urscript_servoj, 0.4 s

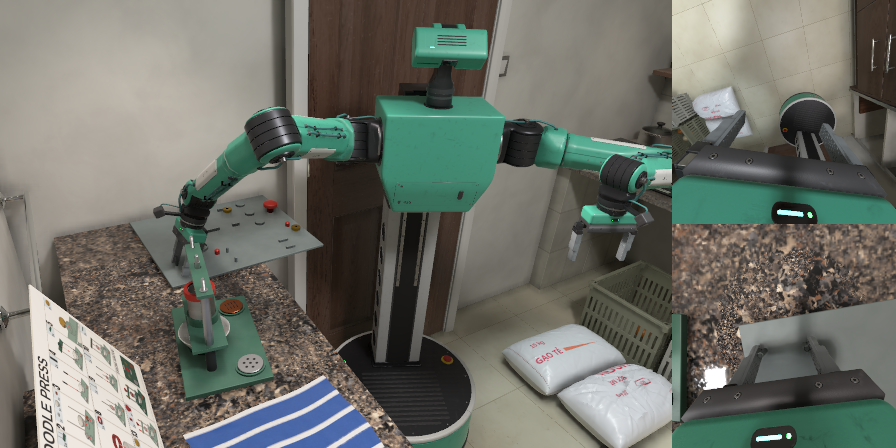R joints 113 26 114 119 113 50 -97, 236 -708 32, 17 -30 -94, -86 -51 1, 68. L joints 84 68 -72 126 96 -101 58, 449 316 188, 0 0 -100, 0 -100 0, 110. Torso joints 683. Base. Camera 1448 -392 814, -88 8 -47, 7 100 3
servoj([1.9662, 0.4469, 1.9930, 2.0754, 1.9770, 0.8696, -1.6875]) # right
rq_move(98) # right
servoj([1.4721, 1.1897, -1.2585, 2.1992, 1.6714, -1.7702, 1.0151]) # left
rq_move(0) # left
set_torso([0.683])
set_base([0.000, 0.000, 0.0000])

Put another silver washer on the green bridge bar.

servoj([1.9643, 0.4372, 1.9904, 2.1281, 2.0002, 0.8893, -1.7256]) # right
rq_move(121) # right
servoj([1.4724, 1.1926, -1.2576, 2.2027, 1.6724, -1.7697, 1.0159]) # left
set_base([0.000, 0.000, 0.0002])
